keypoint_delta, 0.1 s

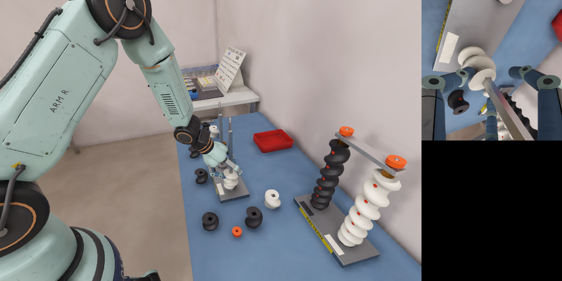R 44 507 544, 55 83 12, 81 -56 18, 61, tips 0 -38 147, 33 19 146, -33 19 147. Base. Camera 619, -4 56 83, 100 7 0

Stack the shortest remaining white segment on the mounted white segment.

R500502500504498501496503499t500501500i500500500m500500500
